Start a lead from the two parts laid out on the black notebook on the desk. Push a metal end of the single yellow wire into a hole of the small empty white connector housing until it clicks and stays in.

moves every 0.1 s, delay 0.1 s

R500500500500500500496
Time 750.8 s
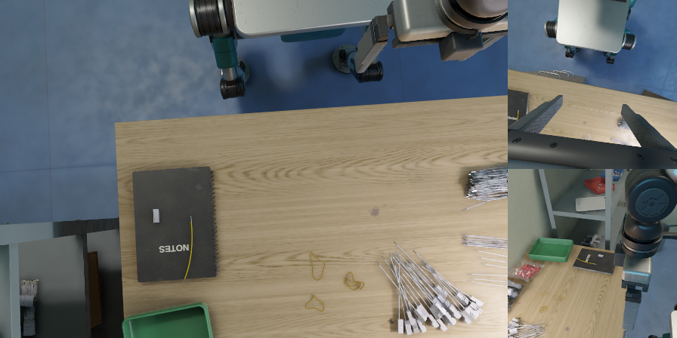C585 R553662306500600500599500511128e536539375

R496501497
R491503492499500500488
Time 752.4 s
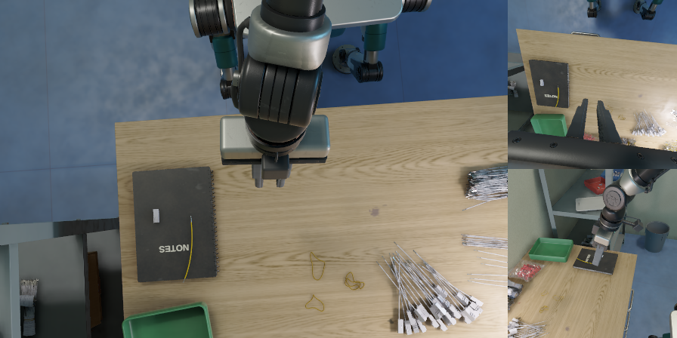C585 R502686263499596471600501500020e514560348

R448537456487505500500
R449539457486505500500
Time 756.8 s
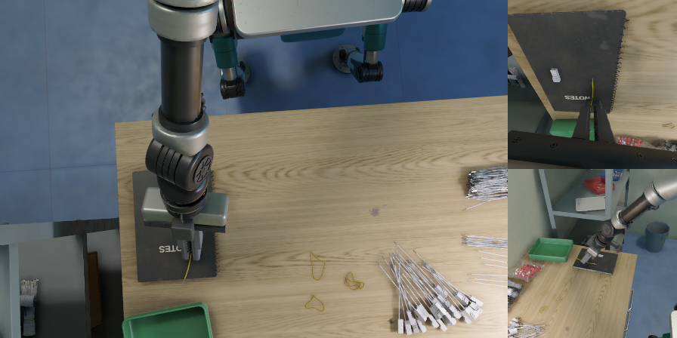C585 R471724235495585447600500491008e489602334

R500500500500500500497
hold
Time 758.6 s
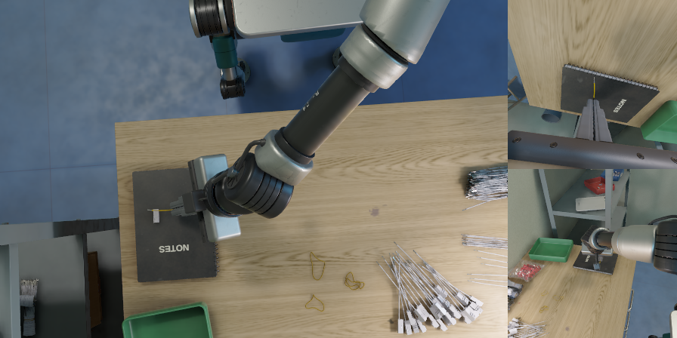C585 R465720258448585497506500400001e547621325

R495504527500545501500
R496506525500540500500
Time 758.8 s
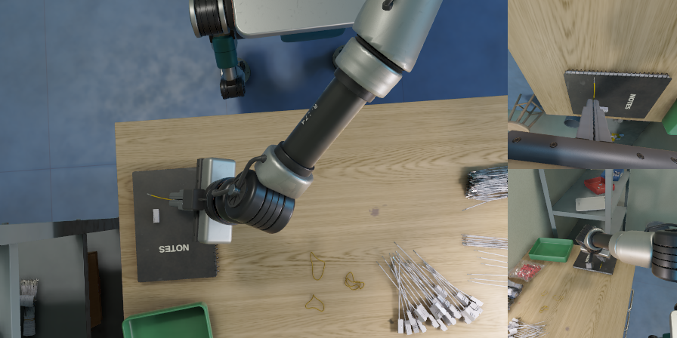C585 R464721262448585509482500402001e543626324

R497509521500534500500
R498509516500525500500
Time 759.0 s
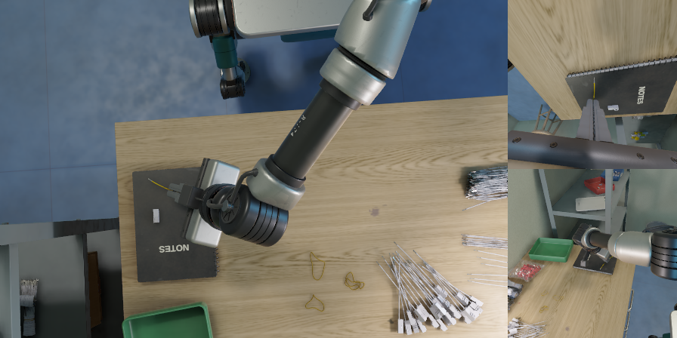C585 R463722265451585520462500407001e537630324

R499508511501518500500
R499506506
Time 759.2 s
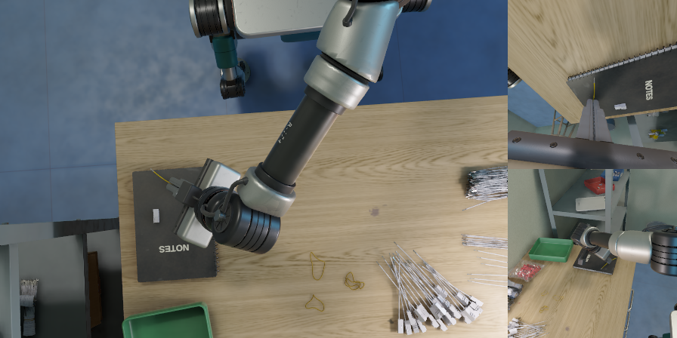C585 R463723267453585525452500412001e532633324

R500503503
hold
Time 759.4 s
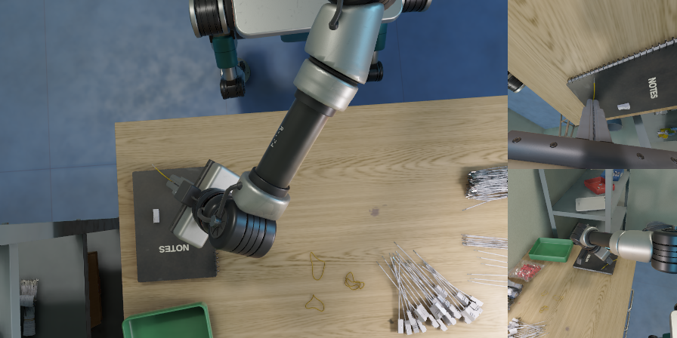C585 R463724268455585528449500414001e529634324

hold
hold
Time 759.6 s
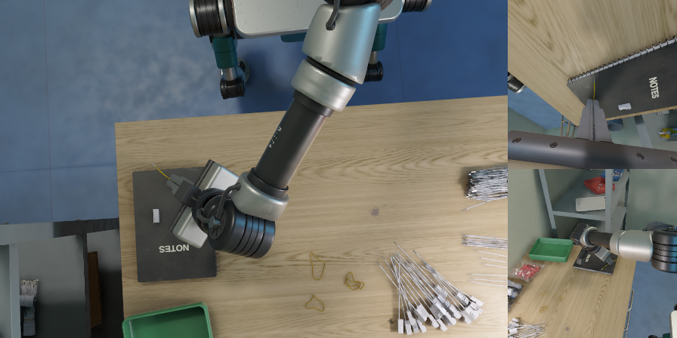C585 R463724268455585528448500414001e529634324

R500500500500500500509
hold
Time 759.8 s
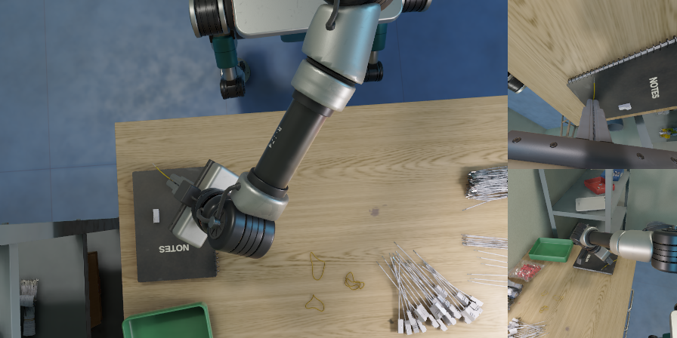C585 R463724268455585528448500414010e529634324

hold
hold
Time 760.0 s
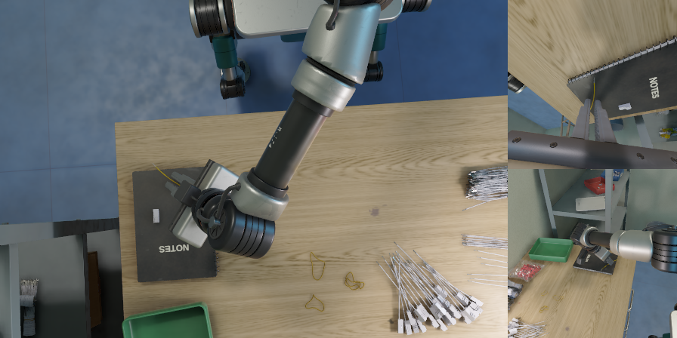C585 R463724268455585528448500414010e529634324

R499500500499500498500
R499500500497500495500
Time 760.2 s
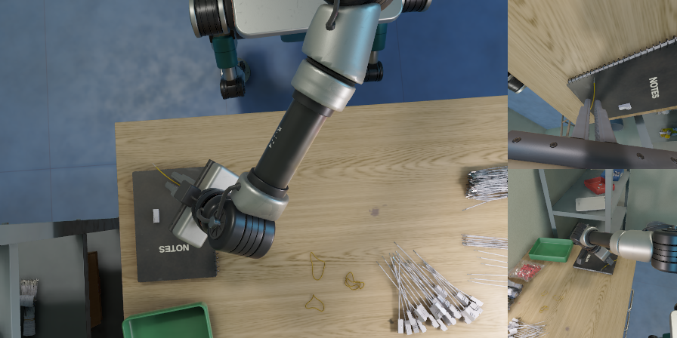C585 R463724268455585528448500414010e529634324

R500500499493499490500
R502499499489498483500
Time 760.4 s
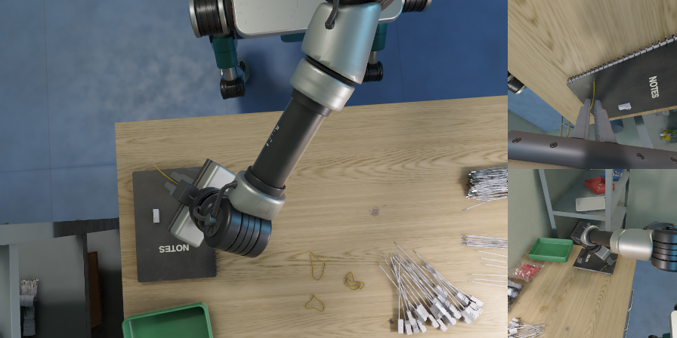C585 R463724268458587526448500414010e530632324

R504499497486498477500
R506500497485497472500
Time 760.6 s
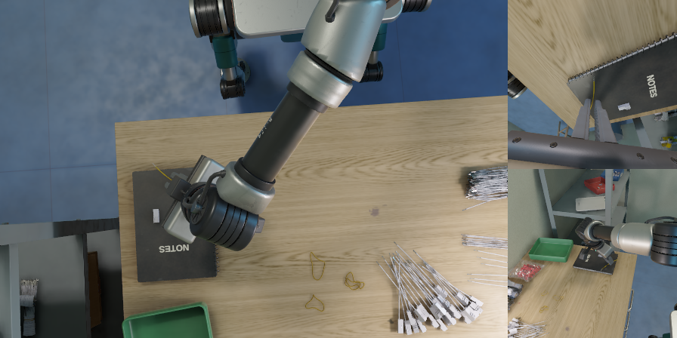C585 R463724268468593519449500414010e530625323

R509500495484497470500e469459501
R511500494483497469500e460463504
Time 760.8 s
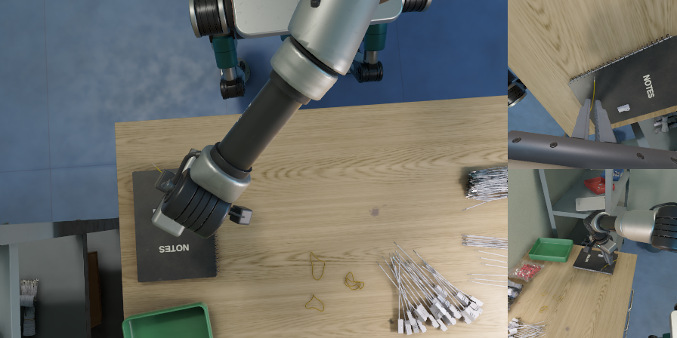C585 R464724267483598510451501413010e526618323

R513498493483497469500
R513497492483497469500
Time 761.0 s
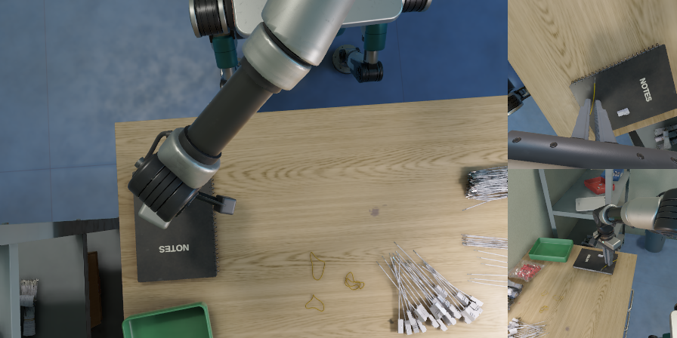C585 R466724266499600501452501412010e519613324

R513496492483497469500
R513496493484497468500
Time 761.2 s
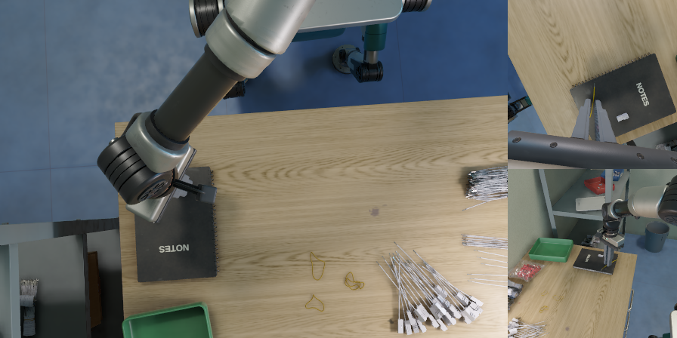C585 R469724265516598492454500411010e511610325

R511496494484497468500
R509496495484497468500
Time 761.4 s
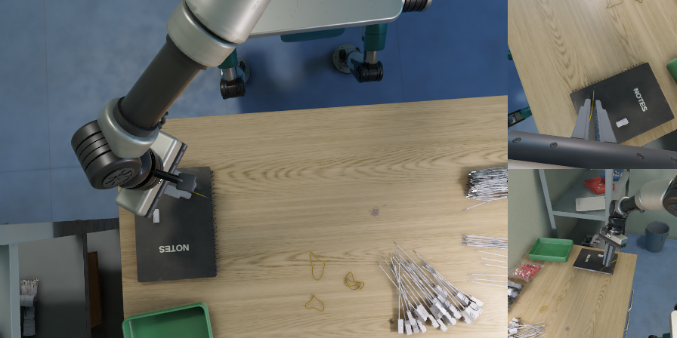C585 R471724264532593485455501410010e501611328

R506497496485497471500
R504498498487498474500
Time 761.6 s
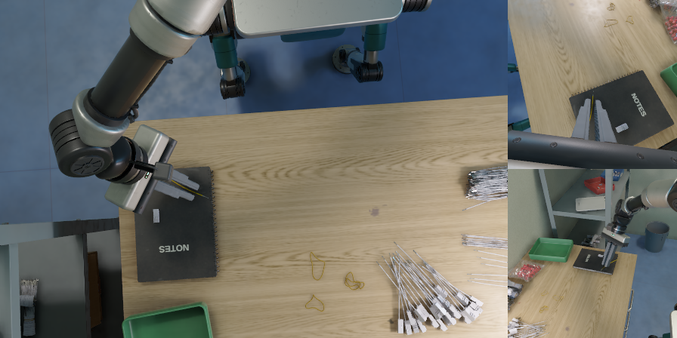C585 R472723264547585478457500410010e491615331

R502498499490498479500
R500499500493499485500
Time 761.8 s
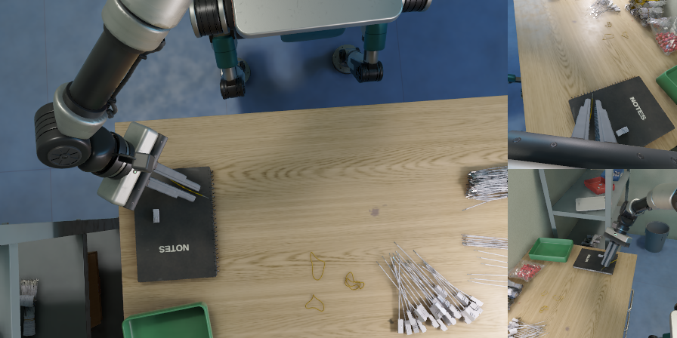C585 R472723263558577473458500409010e484621334

R499499500496499490500
R500500500
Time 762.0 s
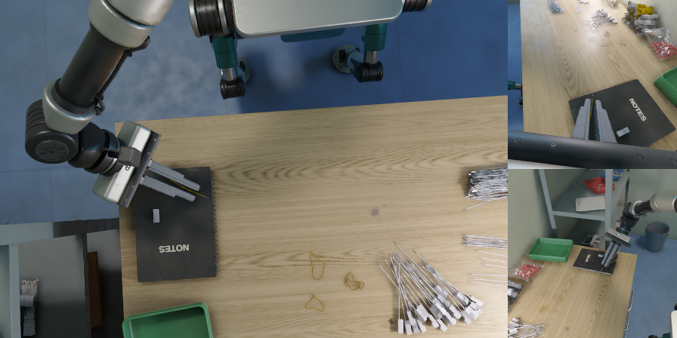C585 R472723263563572471459500409010e481626337

R500500500499500498500
hold
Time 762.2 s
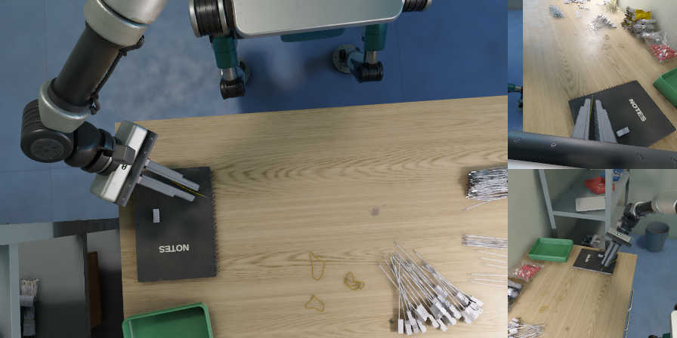C585 R472723263564571471459500409010e480628338

R500500500
hold
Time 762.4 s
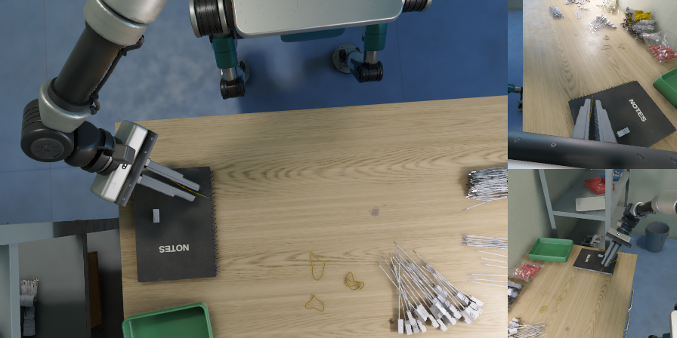C585 R472723263564571471459500409010e480627337

hold
R500501500500499500503
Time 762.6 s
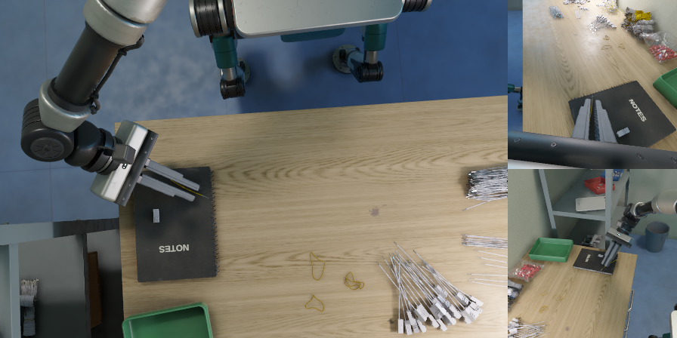C585 R472723263564571471459500409010e480627337

R501502500500499500503
R501503500500498500500
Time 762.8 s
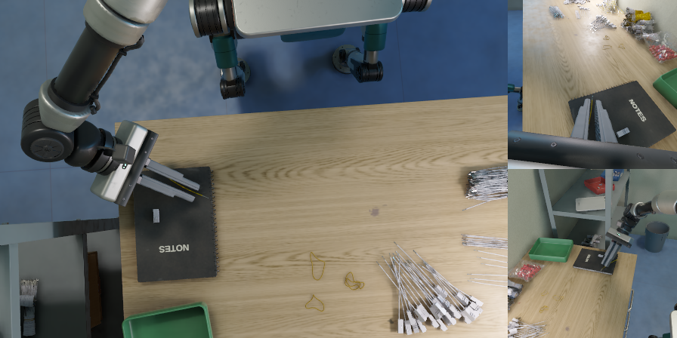C585 R472723263564571471459500409013e480628338

R501503500500499500496
R500503499
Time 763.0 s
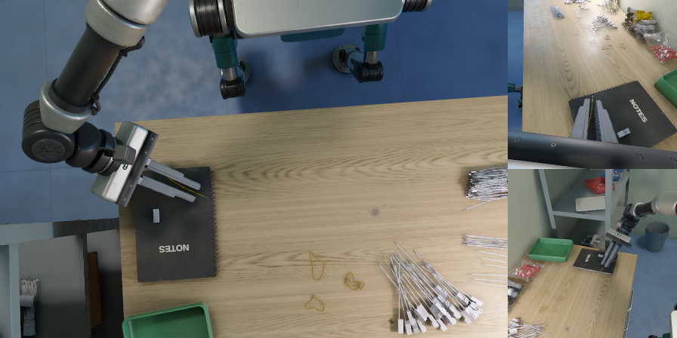C585 R472723263565571472460500408007e480629338

R500503500
R500504500
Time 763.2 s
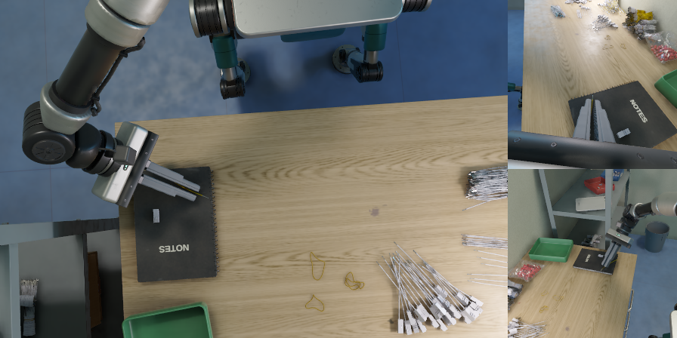C585 R472724263565571472460500408007e480630338

R500504500
R500500500
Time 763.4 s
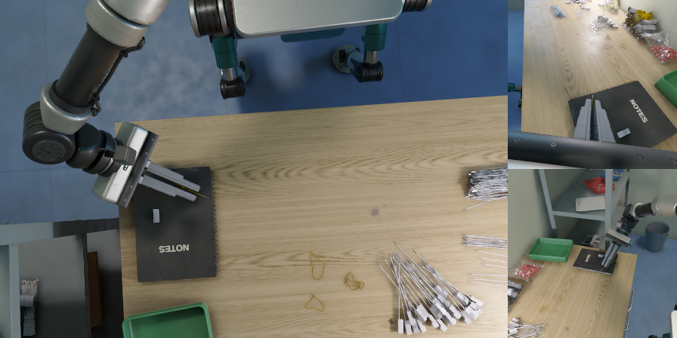C585 R472724263565571472460500408007e479630338

hold
hold
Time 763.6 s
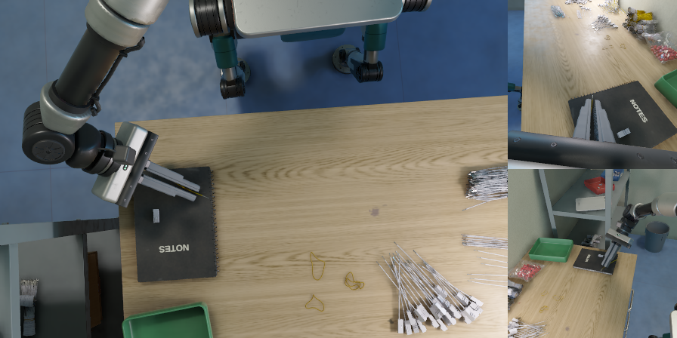C585 R472724263565571472460500408007e479630338

hold
hold
